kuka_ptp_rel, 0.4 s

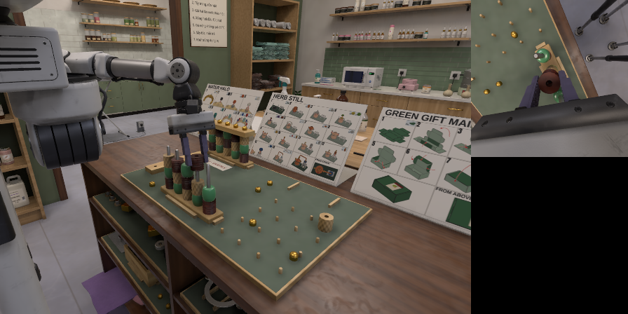R joints -83 105 75 140 59 77 47, 518 -10 168, -6 -26 -96, -97 25 -1, 34. Torso joints 605. Base. Camera 137 -560 431, 64 68 -36, 73 -69 1

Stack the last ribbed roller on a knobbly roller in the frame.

PTP_REL {A1 0.67, A2 -1.21, A3 5.47, A4 1.58, A5 5.48, A6 -2.74, A7 -0.76}
GRIP(47.4)
